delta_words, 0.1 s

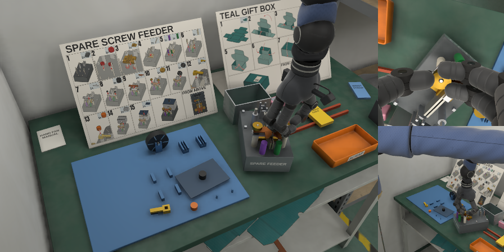R 256 598 625, 1 100 0, -82 0 -57, 8, tips 0 -20 158, 15 5 156, -15 16 162. Base. Camera 734, 0 69 73, 100 0 0

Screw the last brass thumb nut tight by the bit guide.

R left 2 down 1 away 1 cw 19 close 8t500513494i500499500m500481488 B500500500
